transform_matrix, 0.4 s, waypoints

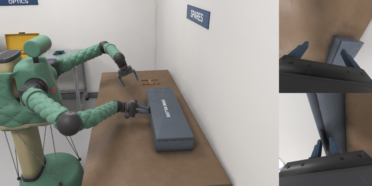R 819 -235 887, 98 0 -20, -20 0 -98, 24. L 720 106 962, 38 0 -93, 93 0 38, 108. Base. Camera 703 -1689 1686, 4 91 -42, 100 -6 -2
right matrix: 0.003 -0.196 0.981 0.819 -1.000 0.001 0.003 -0.235 -0.001 -0.981 -0.196 0.887; gripper: 0.024
left matrix: -0.001 0.926 0.377 0.720 1.000 0.002 -0.001 0.106 -0.002 0.377 -0.926 0.962; gripper: 0.108
base: 0.000 0.000 0.000

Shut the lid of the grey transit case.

right matrix: 0.004 -0.332 0.943 0.773 -1.000 0.002 0.005 -0.237 -0.004 -0.943 -0.332 0.908; gripper: 0.072
left matrix: -0.001 0.926 0.377 0.720 1.000 0.002 -0.002 0.106 -0.003 0.377 -0.926 0.962
